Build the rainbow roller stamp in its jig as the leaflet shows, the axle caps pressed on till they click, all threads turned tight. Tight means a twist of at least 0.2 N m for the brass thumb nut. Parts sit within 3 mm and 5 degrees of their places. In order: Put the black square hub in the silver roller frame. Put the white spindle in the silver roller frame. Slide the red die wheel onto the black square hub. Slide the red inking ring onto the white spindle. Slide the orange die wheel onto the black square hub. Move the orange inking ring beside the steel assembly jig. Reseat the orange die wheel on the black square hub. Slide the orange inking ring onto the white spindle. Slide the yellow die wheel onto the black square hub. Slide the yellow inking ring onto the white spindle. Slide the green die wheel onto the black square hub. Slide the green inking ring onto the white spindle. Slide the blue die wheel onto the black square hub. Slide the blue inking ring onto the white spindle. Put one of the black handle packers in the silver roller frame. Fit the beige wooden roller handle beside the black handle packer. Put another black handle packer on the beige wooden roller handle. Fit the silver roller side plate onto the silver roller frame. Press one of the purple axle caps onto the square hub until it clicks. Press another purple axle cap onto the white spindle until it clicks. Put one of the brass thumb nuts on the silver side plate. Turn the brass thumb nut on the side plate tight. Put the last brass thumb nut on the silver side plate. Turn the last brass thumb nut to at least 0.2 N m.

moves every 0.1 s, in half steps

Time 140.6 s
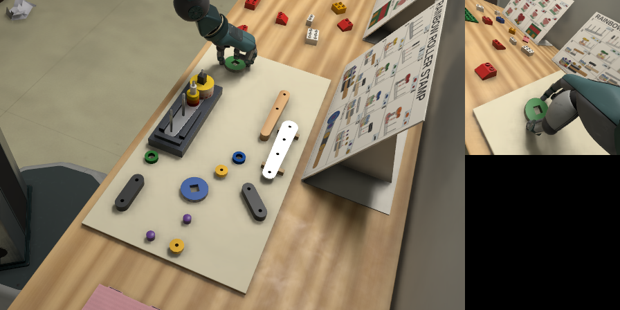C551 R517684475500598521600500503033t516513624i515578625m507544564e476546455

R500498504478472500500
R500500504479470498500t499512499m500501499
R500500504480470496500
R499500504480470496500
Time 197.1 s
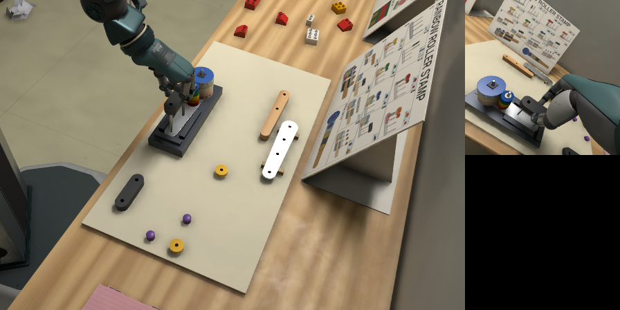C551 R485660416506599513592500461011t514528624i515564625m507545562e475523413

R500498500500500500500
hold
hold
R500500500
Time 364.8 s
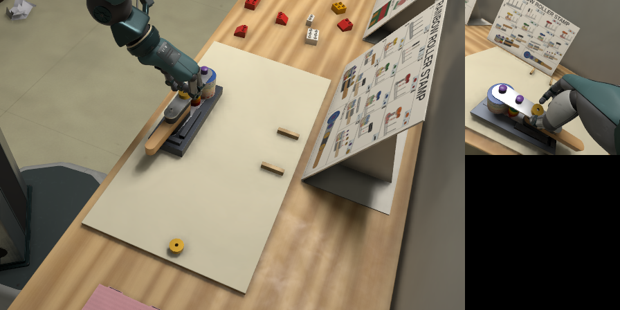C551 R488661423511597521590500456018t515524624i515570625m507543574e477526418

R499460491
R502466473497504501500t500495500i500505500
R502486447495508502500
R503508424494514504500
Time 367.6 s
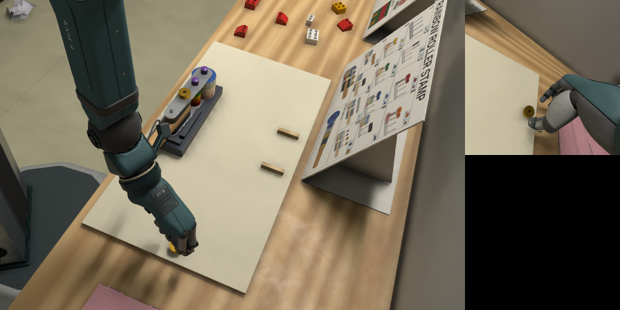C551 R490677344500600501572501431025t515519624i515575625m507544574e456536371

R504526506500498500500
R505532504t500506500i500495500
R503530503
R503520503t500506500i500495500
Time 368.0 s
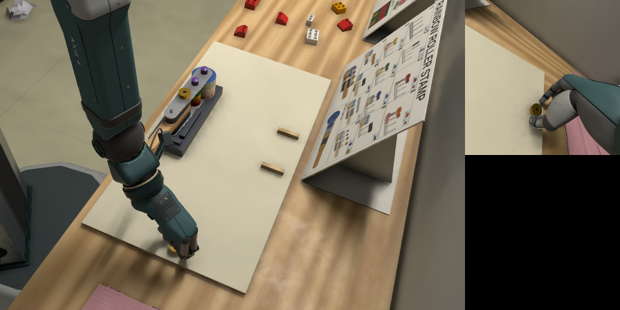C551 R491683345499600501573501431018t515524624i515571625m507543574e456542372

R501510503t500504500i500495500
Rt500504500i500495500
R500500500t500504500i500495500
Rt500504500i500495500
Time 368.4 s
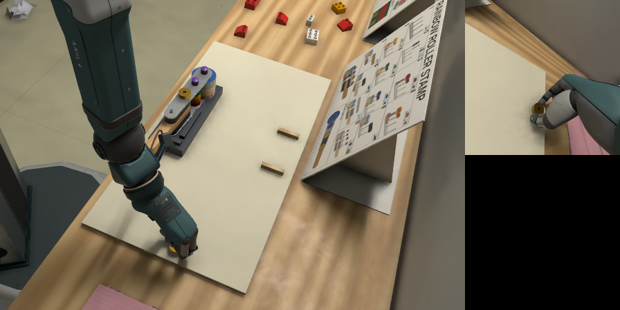C551 R491683345500600501573501431013t516527625i515566626m507543574e457544372

Rt500502499i500498499
Rt500505498i501494498m500500499
Rt500509497i501491497m500500497
Rt500510498i501490498
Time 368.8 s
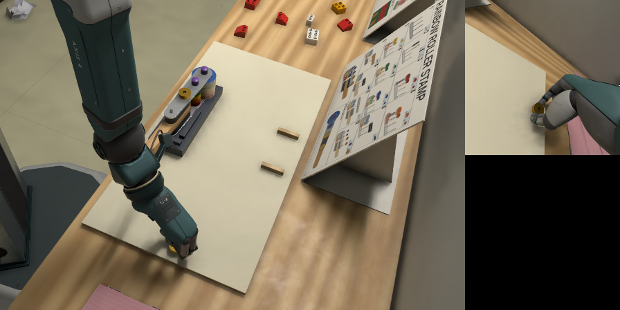C551 R491683345500600501573501431011t515528624i515565625m507544572e457544372

Rm500500497
Rm500500497
Rm500500497
Rm500500497
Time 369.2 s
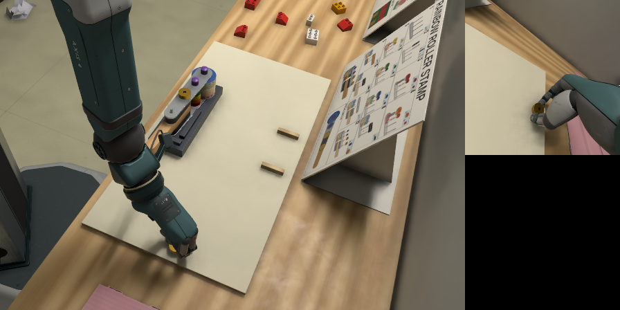C551 R491683345500600501573501431011t515528624i515565625m507544568e457544372

R500498500t501512497i502489497m500500497
R500488500t502517495i503484495m500500497
R500476504t501517495i503483494m500500497
R498468521500496500500t501519495i502481494
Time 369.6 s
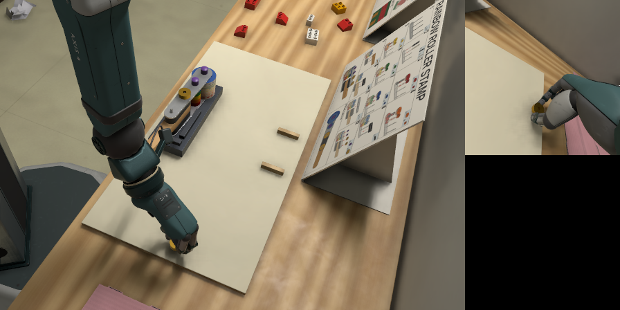C551 R491680346500600501573501432010t516529624i516564625m507544565e457541372

R494466543500494500500i502482494m500501498
R492464568500490500500
R492464589500486500500
R490464600500482500500
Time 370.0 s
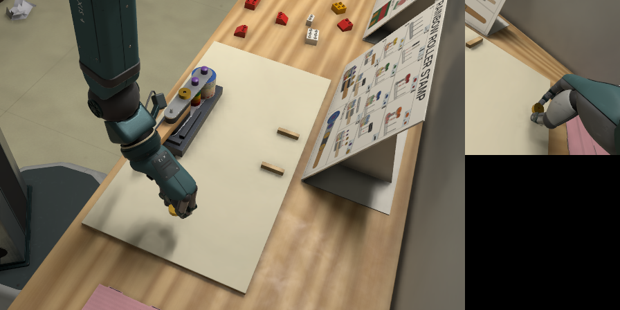C551 R489672361500600500579500438010t516529625i515565625m507545563e460533377

R489464601500482500500
R489464601502480501500
R490466604502478501500
R490466604500478500500
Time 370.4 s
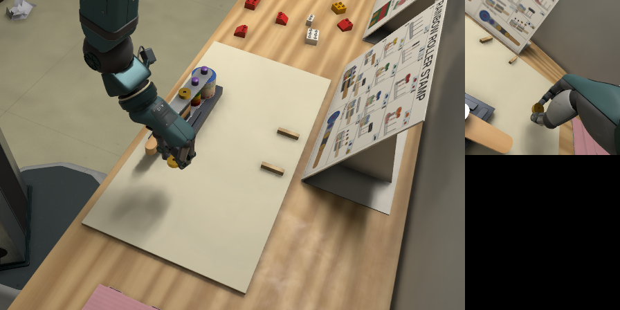C551 R486665382500600500587500451010t516529625i515565625m507545563e466525388

R490464604500476500500
R491464602502476501500
R490466600502476501500
R491474587502478501500
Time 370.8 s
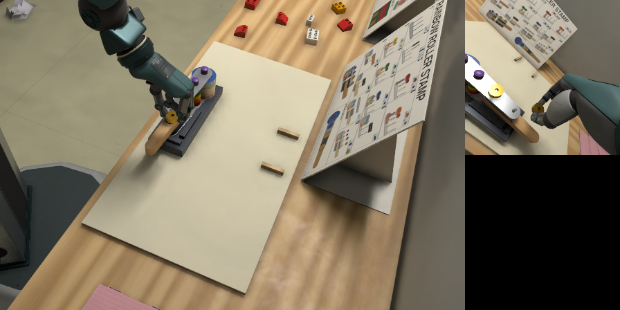C551 R484657403500600500594500467010t516529625i515565625m507545563e470518402

R494486569500482500500
R497502544500488500500
R500514522
R501512509
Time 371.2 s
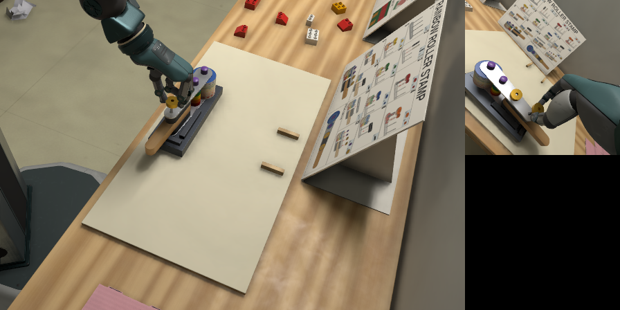C551 R483658410499600500597501474010t516529625i515565625m507545563e473518409

R500504504502500501500
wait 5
R500500500
hold
hold
R500502500
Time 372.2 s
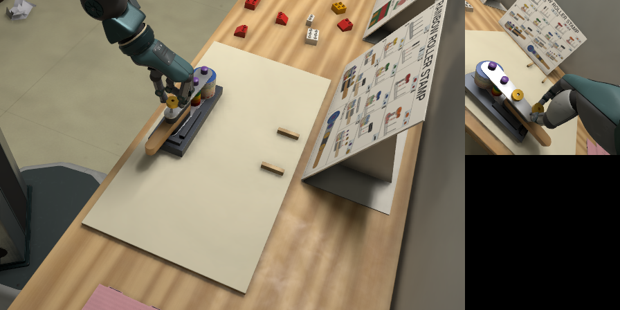C551 R483658411499600500597501474010t516529625i515565625m507545563e473519410

R498506499
R497508501499500497500
R497510501
R497510501500500500500
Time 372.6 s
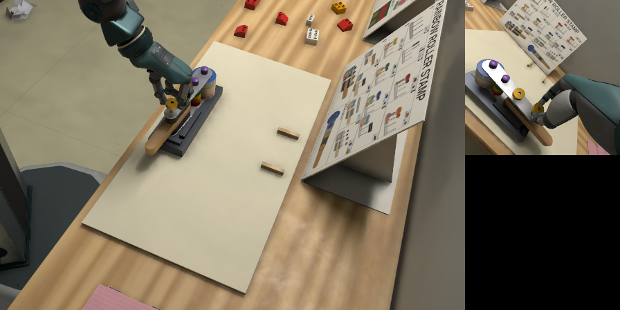C551 R483660411500600500597500474010t516529625i515565625m507545563e474521409

R498512499
R500512500
R500510500
R500506500
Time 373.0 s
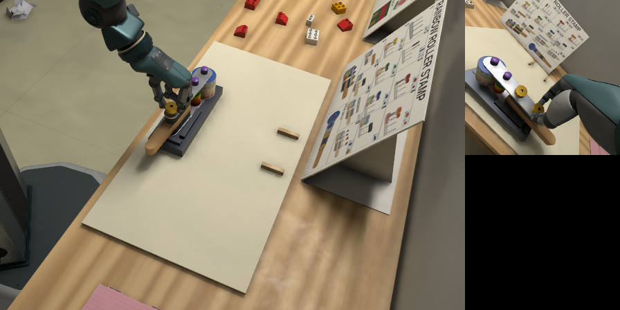C551 R483662411500600500597500474010t515529625i515564625m507545563e474524409

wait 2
Rt501505499i501495499m500500501
R500502500t500496500i500504500m500500502
Rt498496500i501505500m500500503
Rt493498500i507502500m500500503
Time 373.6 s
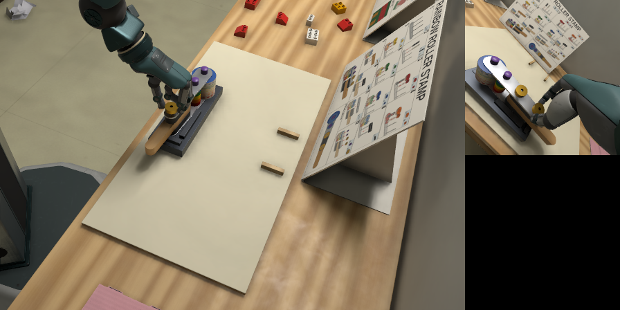C551 R483662411500600500597500474015t515526625i515568625m507545565e474524409

Rt487502500i512498500
R500500500t486506500i514494500m500500502
Rt490508500i509493500
Rt499509500i502492499
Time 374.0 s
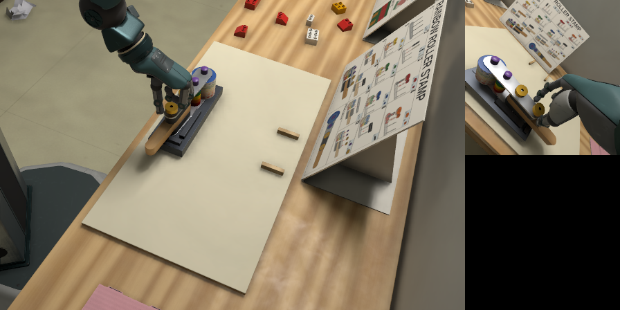C551 R483663411500600500597500474009t499530625i531563626m507545568e474524409

Rt506511499i495489498m500500501
Rt510512499i493488497
Rt511508500i495492498m500500501
Rt510507499i495492497
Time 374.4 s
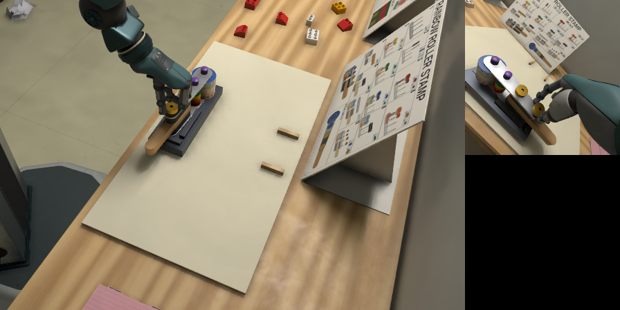C551 R483662411500600500597500474003t501534625i528559626m507545569e474524409

Rt511508499i495492497
Rt511508498i494492496m500500501
Rt512509497i494492496
Rt512510497i494491496
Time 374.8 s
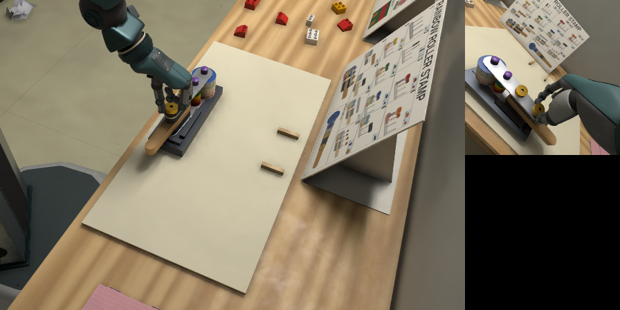C551 R483663411500600500597500474008t505531625i523562626m507545570e474524409

Rt512511497i495490497
Rt511512497i496489497
Rt509513496
Rt503500499i497501499
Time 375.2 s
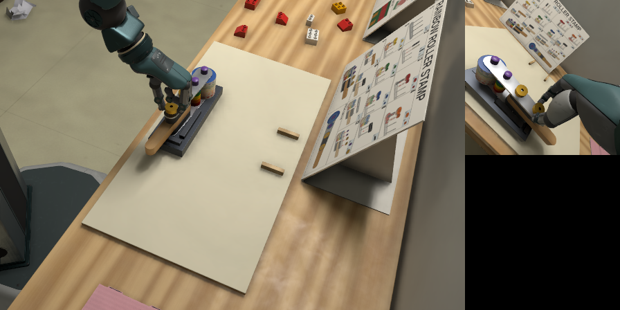C551 R483663411500600500597500474011t514529625i516564626m507545570e474524409

Rt501497499i498504499
Rt501496500i500504500
Rt496498500i504502500
Rt490501500i510499500
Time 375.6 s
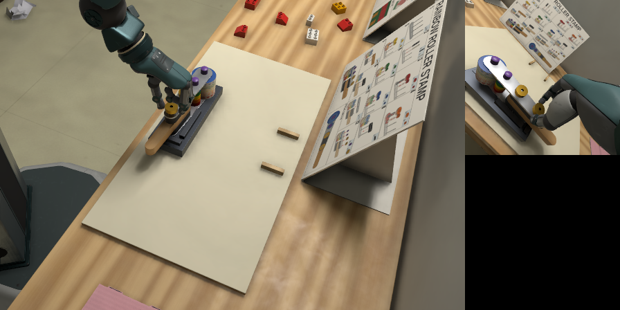C551 R483662411500600500597500474017t514525625i516568625m507545570e474524409

Rt486506500i514495500
Rt488508500i512493500
Rt495509500i505492500
Rt503510499i497490498
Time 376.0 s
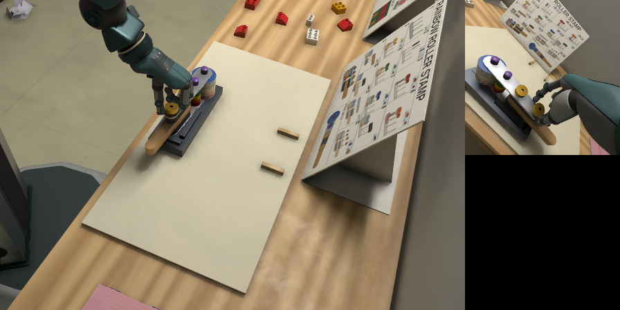C551 R483662411500600500597500474006t499532625i531561626m507545570e474524409

Rt509512499i493488497
Rt511508499i494491497
Ri495492497
Rt510507499i495492497
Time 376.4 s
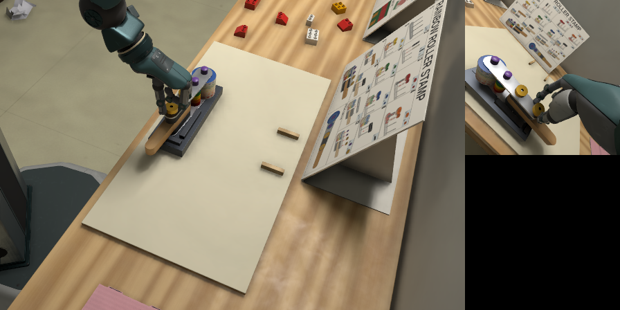C551 R483663411500600500597500474003t502534625i527559626m507545570e474524409

Rt511508499i495492497
Rt512508498i494492497
Rt513509497i494492496
Ri494491496
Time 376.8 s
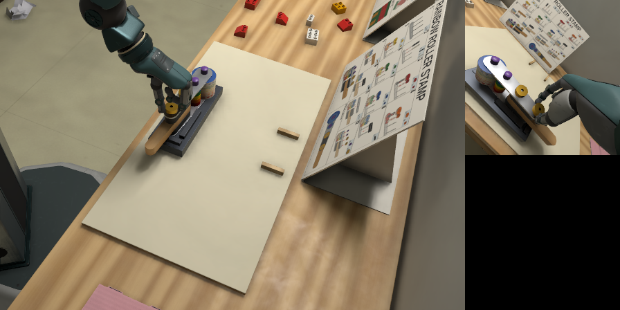C551 R483663411500600500597500474009t506530625i522562626m507545570e474524409

Rt511512496i495490496
Rt510513497
Rt505501500i497500500
Rt502498500i498503500
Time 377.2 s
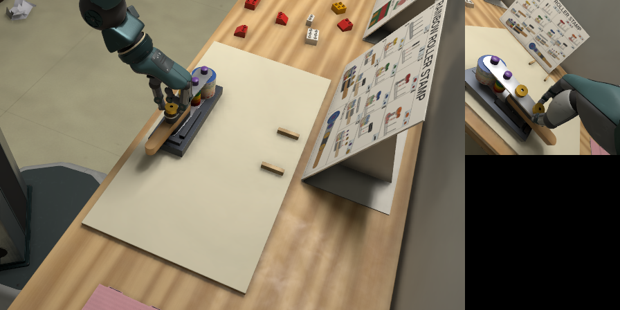C551 R483663411500600500597500474012t514528625i516565626m507545570e474524409

Rt501496500i499504500
Rt499497500i502503500
Rt493500500i508501500
Rt487504500i513496500
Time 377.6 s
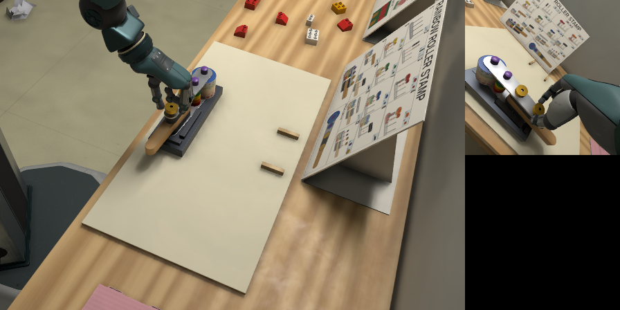C551 R483663411500600500597500474017t512525625i518569626m507545570e474524409

Rt486508500i513493500
Rt492508499i508492499
Rt500510499i500491498
Rt508511499i495489497
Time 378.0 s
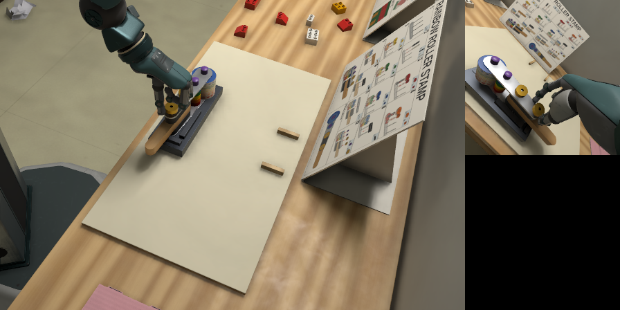C551 R483663411500600500597500474004t499533625i530559625m507545570e474524409

Rt510512499i494489497
Rt511507500i495492498
Rt510507499i494493497
Rt511507499
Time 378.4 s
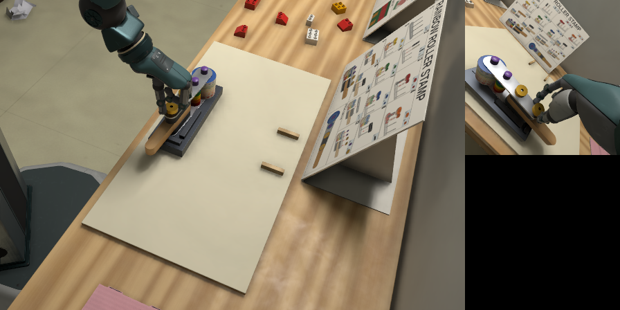C551 R483662411500600500597500474003t502533625i527559625m507545570e474524409

Rt511508498i494492497
Rt512509498i494492497
Rt512510497i494492497
Rt512511497i495491497
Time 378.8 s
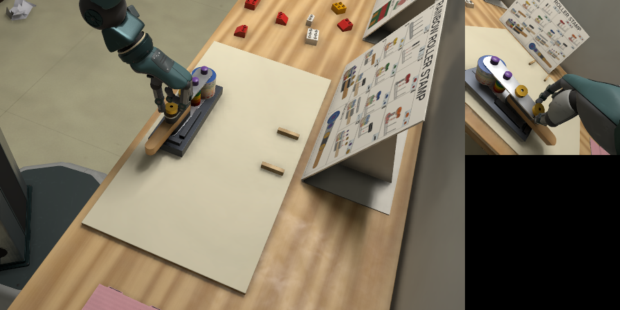C551 R483662411500600500597500474009t507529625i521563626m507545570e474524409

Rt511512496i496489496
hold
Rt504500500i498502500
Rt501497500i499504500
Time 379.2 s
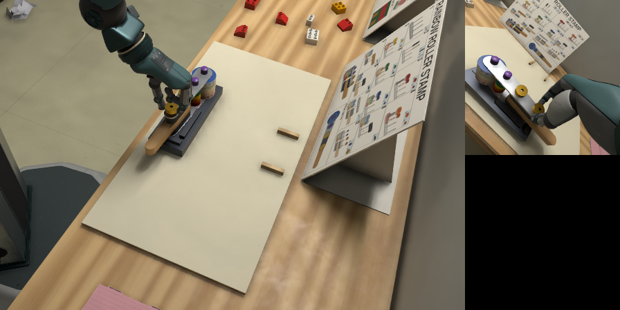C551 R483663411500600500597500474012t514527625i515565626m507545570e474524409

Ri501504500
Rt495499500i505502500
Rt489502500i511498500
Rt486506500i514494500
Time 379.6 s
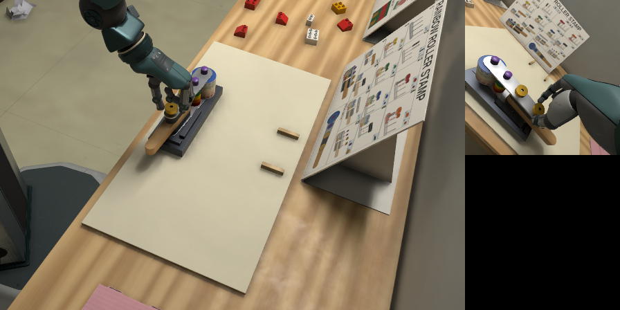C551 R483663411500600500597500474016t509526625i521568626m507545570e474524409

Rt489508499i510492499
Rt497509499i503492499
Rt505510499i497490498
Rt509511499i494489497
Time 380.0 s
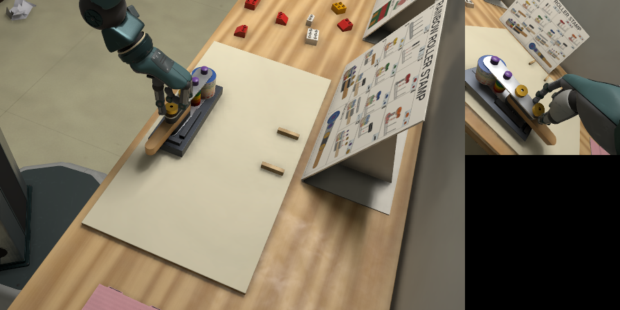C551 R483663411500600500597500474002t500534625i530558625m507545570e474524409

Rt510508500
Rt510507500i495493498
Rt511507499i495493497
Rt511508498i494493497
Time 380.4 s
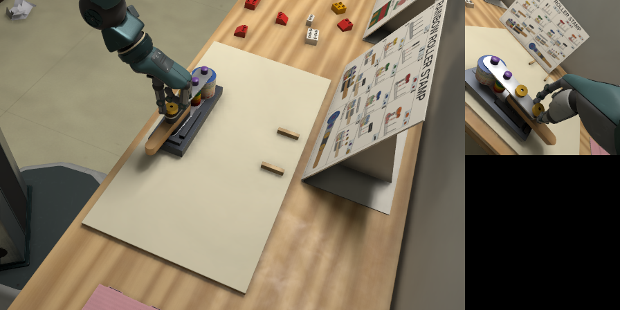C551 R483662411500600500597500474004t503533625i527559625m507545570e474524409

Rt512508498i494492497
Rt512509497i494492496
Rt512511497i494491497
Rt511512497i495490497
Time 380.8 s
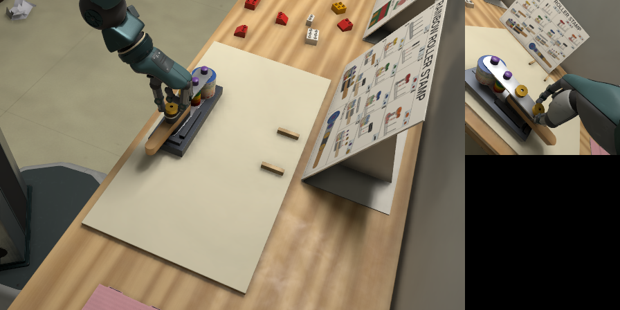C551 R483663411500600500597500474010t509529625i520563625m507545570e474524409

Ri497489497
Rt504500499i497500499
Rt502497499i498503499
Rt502496499i500504499
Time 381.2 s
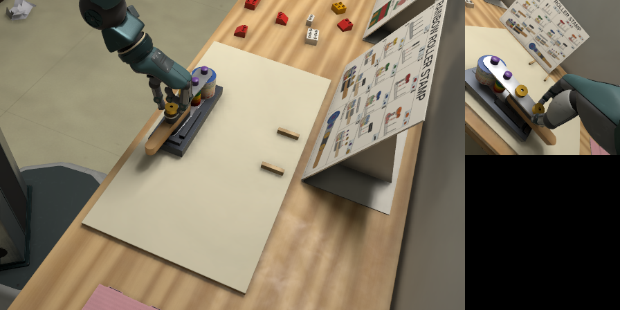C551 R483663411500600500597500474014t514527625i515566625m507545570e474524409

Rt497498500i503503500
Rt491501500i509500500
Rt486505500i513496500
Rt487507500i513493500
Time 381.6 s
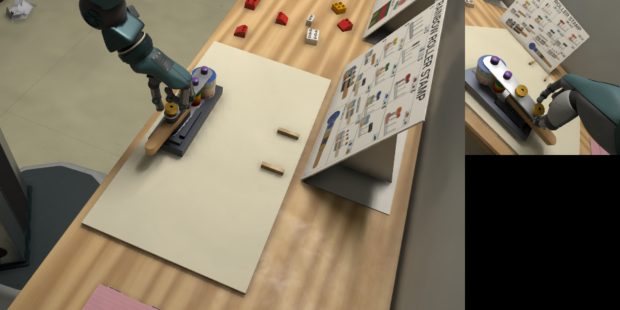C551 R483663411500600500597500474014t506526625i524567625m507545570e474524409

Rt493508500i506492500
Rt502510500i499491499
Rt509512499i494489497
Rt510511499i494489497
